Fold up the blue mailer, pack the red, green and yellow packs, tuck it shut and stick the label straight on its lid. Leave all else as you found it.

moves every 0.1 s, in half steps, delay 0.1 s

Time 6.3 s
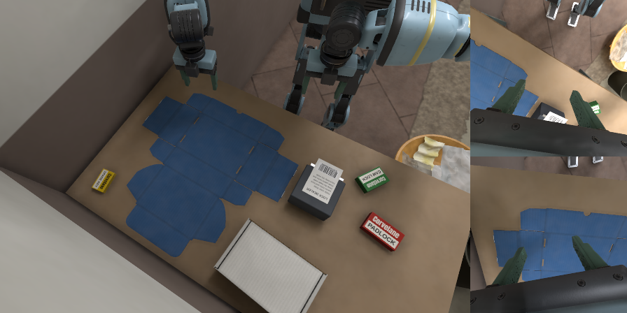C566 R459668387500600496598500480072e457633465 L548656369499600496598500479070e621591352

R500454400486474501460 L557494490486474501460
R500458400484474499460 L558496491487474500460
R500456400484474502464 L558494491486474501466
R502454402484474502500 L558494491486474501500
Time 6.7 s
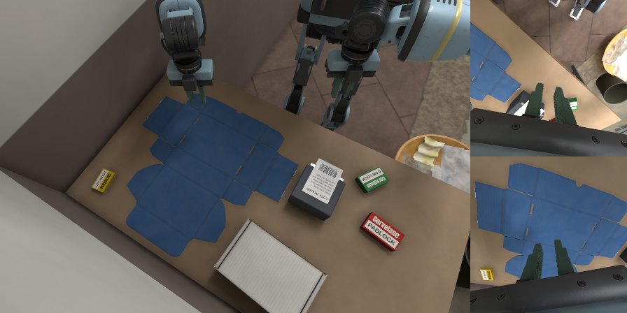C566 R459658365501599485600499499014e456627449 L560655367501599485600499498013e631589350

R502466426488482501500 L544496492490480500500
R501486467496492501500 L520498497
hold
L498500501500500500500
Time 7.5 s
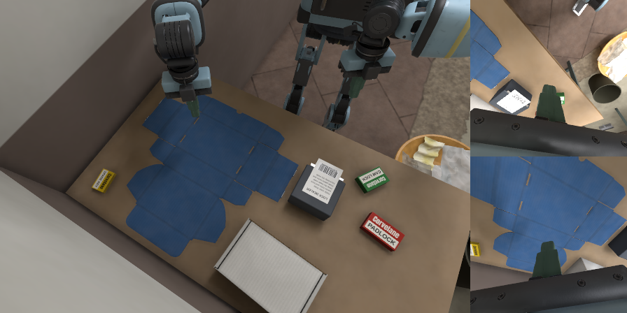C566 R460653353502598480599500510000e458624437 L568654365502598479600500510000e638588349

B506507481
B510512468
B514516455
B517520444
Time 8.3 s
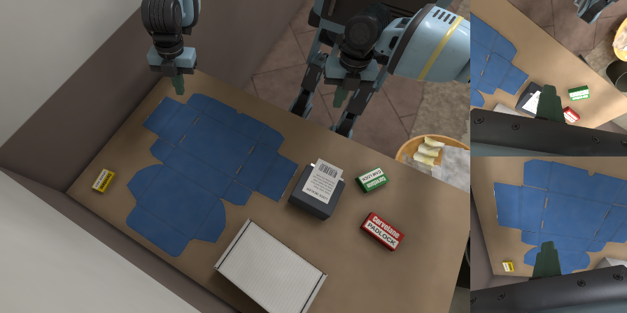C566 R447653374497598479599500483000e466624453 L554654357497598480599500483000e620588325

B524526424
B523525427
B521523431
B519521439
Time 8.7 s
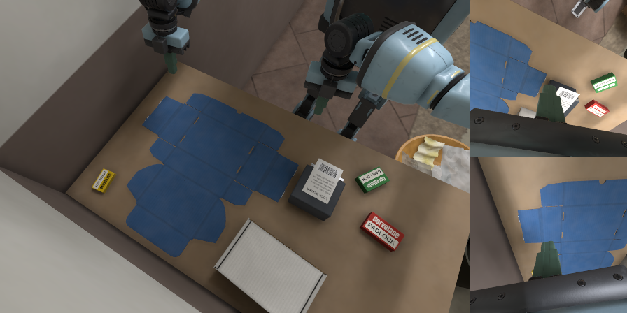C566 R440653393492598481592500462000e477624466 L541654353492598481592500462000e598588307

B516518448
B512515458
B508510470
B505506484
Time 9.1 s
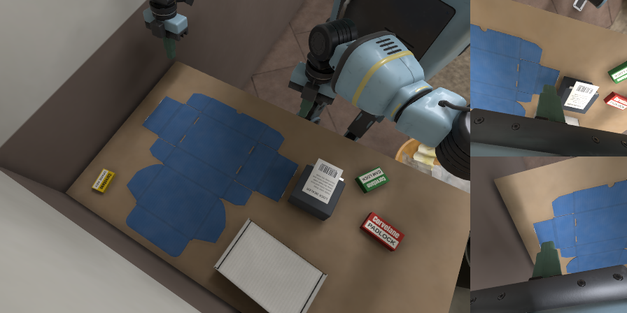C566 R439653406490598482586500449000e487624474 L532654351489598482586500448000e580588297

hold
hold
hold
hold
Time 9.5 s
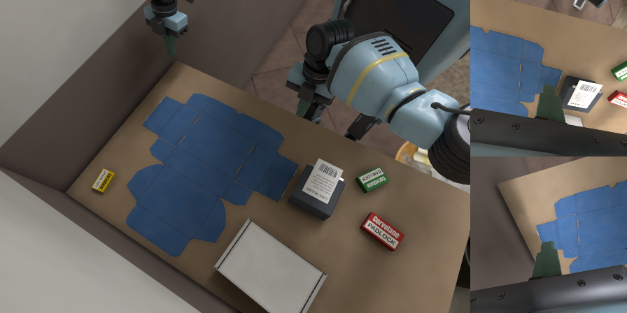C566 R438653408489598482585500447000e488624475 L531654352489598483585500447000e577588296

hold
hold
R500508500 L500506500
R501528502502500496500e496522501 L501524502502500496500e491532492
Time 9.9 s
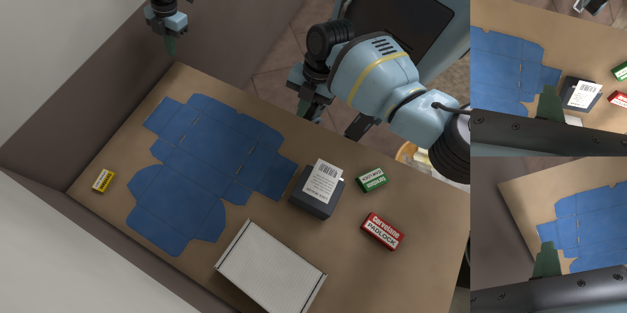C566 R438653408489598482585500447000e488624475 L531654352489598483585500447000e577588296

R504550502e490546503 L504544502e478564484
R504566502502500496500e488562507 L504560502502500496500e473586480
R498550501e489558508 L498552501e475578484
R497538500e488550507 L498542501e479566488
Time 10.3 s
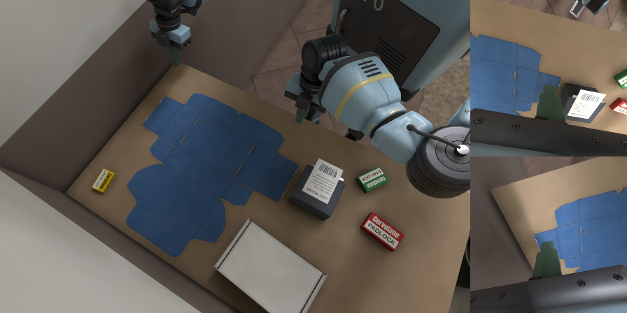C566 R439665408492598484585498447000e487632476 L532664352492598484585499447000e574600293

R499534498500500503500e488548507 L500538500498500501500e482560489
R499530498e488546507 L498532497498500504500e483556490
R498524497497500502500e486542505 L496528498e483552490
R496512498497500502500e485538504 L499518498498500501500e482546493
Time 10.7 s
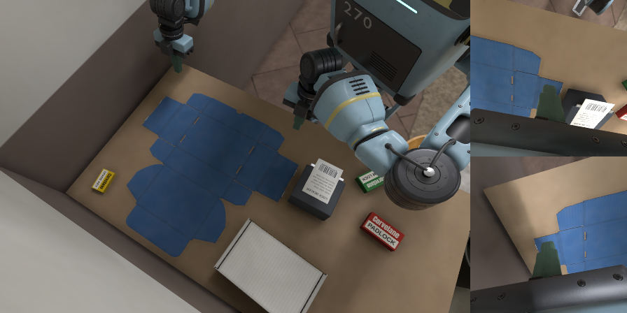C566 R439673408491598484585499447000e485643477 L532673352490598484585500447000e570614291

R497498500e488518501 L497502500498500501500e488524497
R499494498
L499498498498500501500
R500506500500500500500
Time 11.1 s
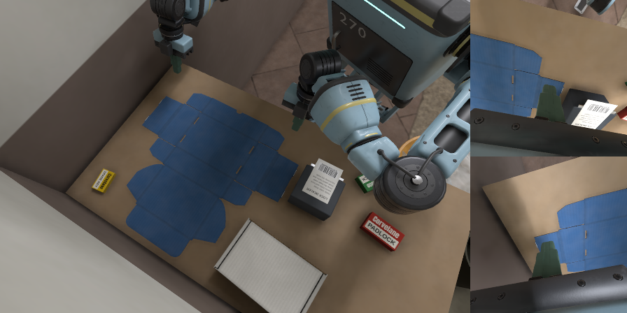C566 R438672408489598482585500447000e482647477 L531673352489598483585500447000e567619290

hold
R501508502 L501508502
R503540498 L503538498
R504574495 L504570495
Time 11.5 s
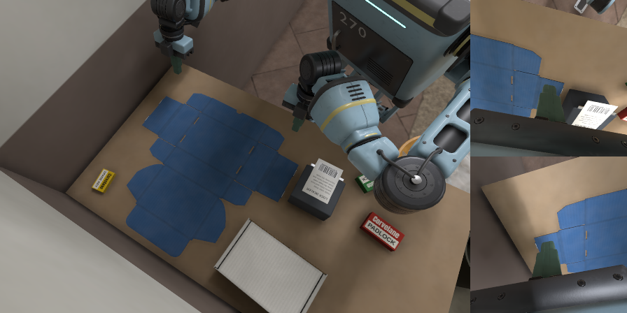C566 R438674408489598482585500447000e483648478 L531675352489598482585500447000e567620290

R502590493 L500586493
R498586491 L495586494
R498578494 L495578494
R500568493 L495566496
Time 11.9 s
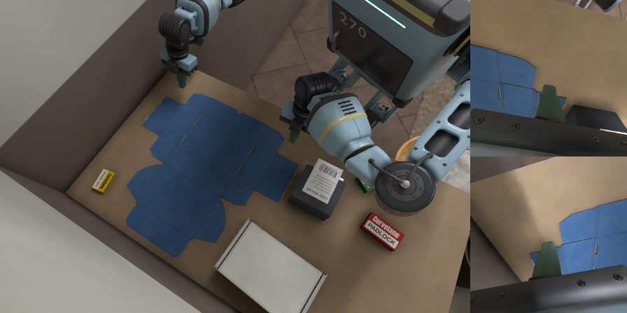C566 R438692406489598482585500447000e487653478 L531693350489598482585500447000e570628290

R499552496 L496552498
R502534499 L498534501
R503518500 L500518500
R503516500500500500500
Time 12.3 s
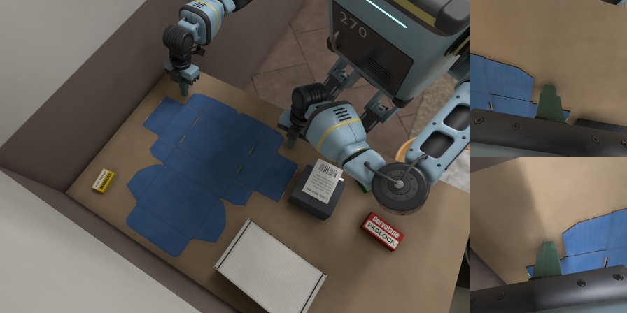C566 R438700406488598482585500447000e489656477 L531700350489598482585500447000e571633292

hold
hold
R517512490 L483514510
R530508480 L469510518
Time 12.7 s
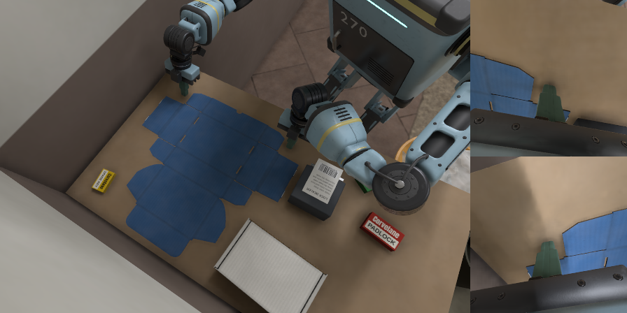C566 R438700406488598482585501447000e489656477 L531700350489598482585500447000e571633292

R529508478 L466508521
R515504486 L475504514
R510484490 L483484508
R513460490 L486462505
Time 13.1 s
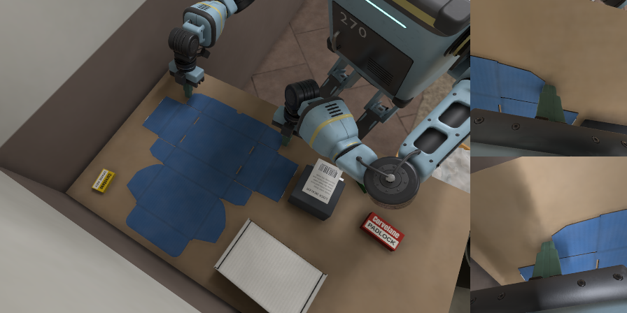C566 R442700404488598483585501447000e490657476 L527700353491598482585498447000e568633295

R519444486 L478444511
R524452485 L478448514
R506488498 L495484504
R484524509 L517520490
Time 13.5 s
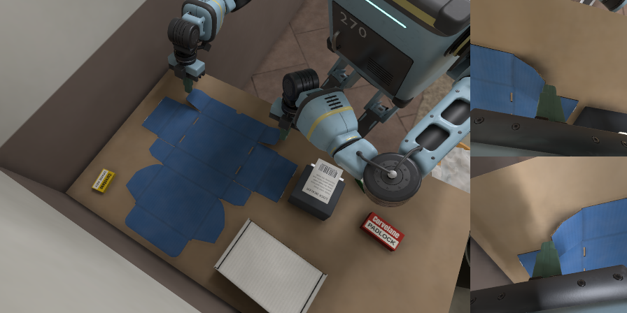C566 R444690402488598483585501447000e488655476 L524691354490598482585499447000e565629295

R480548513 L522546486
R488550507 L513550490
R503536500 L501536502
R511512494 L489512508
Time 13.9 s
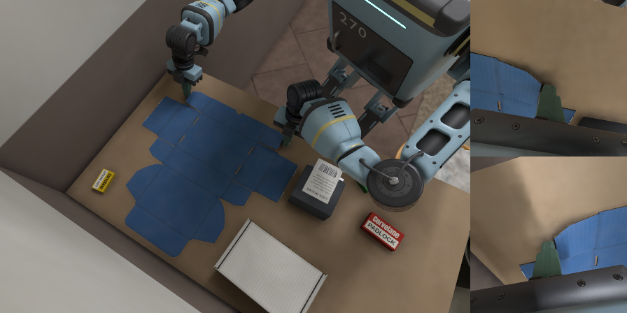C566 R441700404489598482585500447000e489657476 L527700351489598482585500447000e569632293

R512488493 L487488510
R514472492 L486472508
R520462487 L480460513
R528460481 L470456517
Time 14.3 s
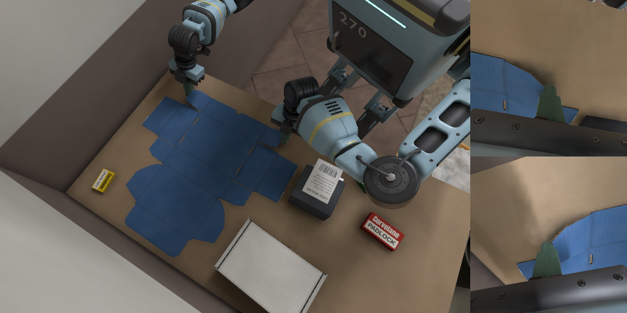C566 R443696402488598482585501447000e489657476 L525697353490598482585499447000e567632295

R539466476498498494500 L459462525504500505500
R552472469494498489500 L448468531506500511500
R558486464492498486500 L440484537508502514500
R555492464493498488500 L441494534507502512500
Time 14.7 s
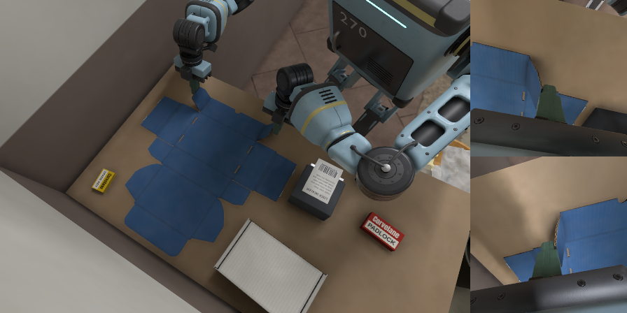C566 R452689397492598480585496447000e489657474 L517689358485598485585504447000e562628298

R553504468494498489500 L448504531508502511500
R550516470494498489500 L453514530507500510500
R542528473493498490500 L459528525507500510500
R535536477493498490500 L465538523506502511500
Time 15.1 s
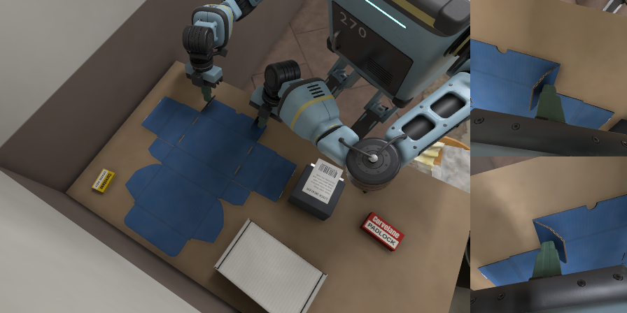C566 R463690390500597476585487449000e491660471 L506691365478597490584513447000e558629304

R525540484496500491500 L476542515504502509500
R516538491497500492500 L486538508505502506500
R506524495 L492522503
R500502500 L500502500
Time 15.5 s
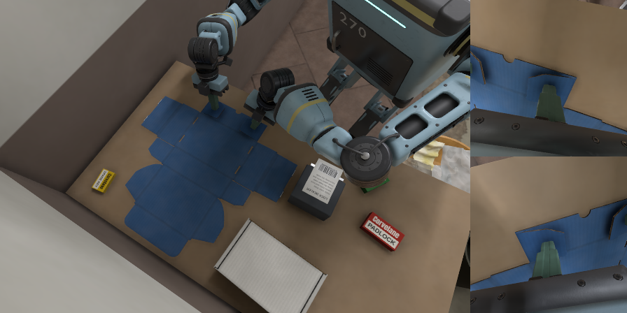C566 R467698387506596472584480450000e495664470 L501698368472596494582520446000e558634307

R492468506501500502500 L506468495499498498500
R481436512502500506500 L517436490496498495500
R472422519506502511500 L527422482493498490500
R462426523509502516500e459456505 L539426476491498484500
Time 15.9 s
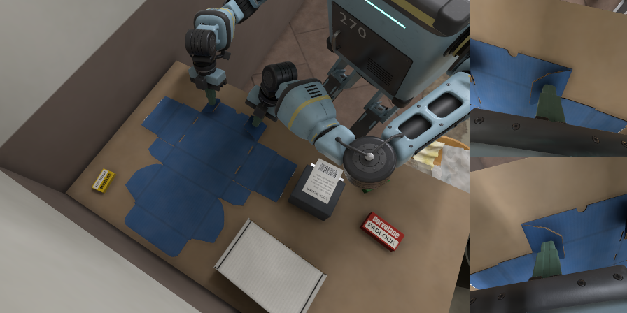C566 R465689389503596473585483450000e493662470 L504689366475596492583517447000e557630305

R447440532512502519500e455446516 L553438468488498481500
R439454538513502520500e464452519 L560454463486498478500
R459476528510502513500 L542474473491498484500
R484490509
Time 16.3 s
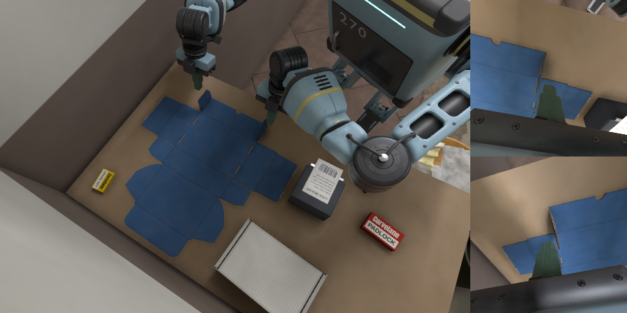C566 R454677396490598482585499447000e484653472 L514678360488598483585502447000e558622301

hold
L500500500499500498500
hold
hold
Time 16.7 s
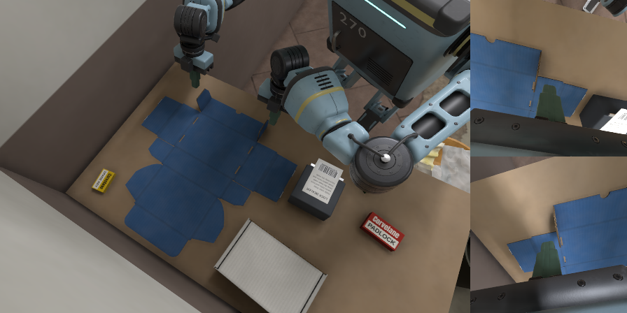C566 R453677396489598482585500447000e483651473 L515677359489598483585500447000e558621300

R462502476495500504500 L492504456495500504500
R424506452489500508500 L483506410490500507500
R410510440489502508500 L479510391489500508500
R413516437489502508500 L478516397488500507500
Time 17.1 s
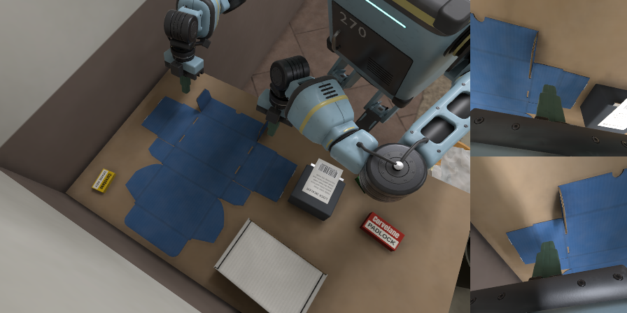C566 R443678390486596477585500447000e482651468 L513678347486597478585500447000e561620296

R415520436489500508500 L475522399488500507500
R419526435490500507500 L474528402489500506500
R421530434490500507500 L474530402490500507500
R423532433490500507500 L476534404492500506500
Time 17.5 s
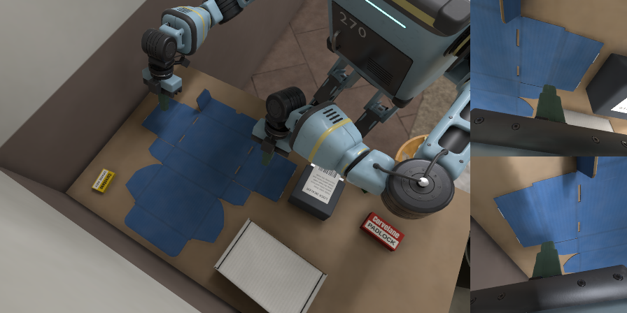C566 R426683376482594471585500447000e479650454 L508683326482594470585500447000e569618287

R430540440490500507500 L478542414492500506500
R442550449493500508500 L481552427492500503500
R458556464496500505500 L485556449495502504500
R475554476498500504500 L488554471497502502500
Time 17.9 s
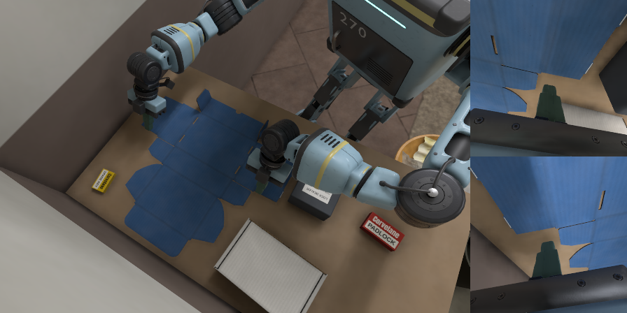C566 R412692364479591465585500447000e478646439 L503693308479591465585500447000e575621284

R489546488497500502500 L493546488
R496534495 L496532498
R500518500 L500518500
R502508499
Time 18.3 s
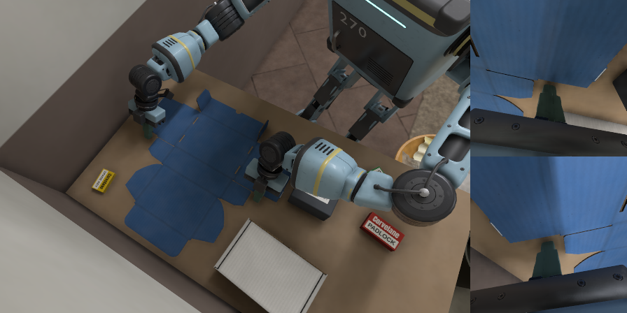C566 R410700362477590464585500447000e480646432 L502700306477591464584500446000e575625285

hold
hold
R513508520506500495500 L514512522506500495500
R525508544513500490500 L528510544514500492500
R533508568517502490500 L537510570519500488500
